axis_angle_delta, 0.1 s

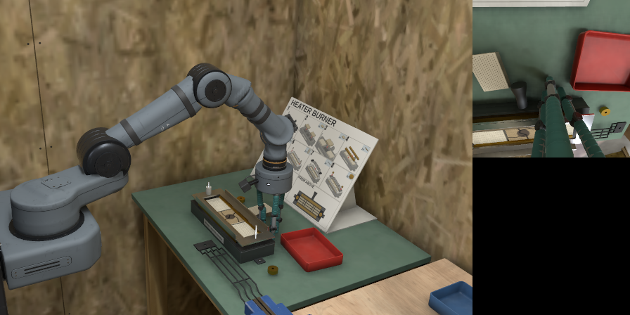R 650 20 19, 1 0 -100, 66 -76 0, 28. Base. Camera -110 -1090 826, 46 79 -40, 87 -49 3

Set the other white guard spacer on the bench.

position: 0.0 0.1 2.6
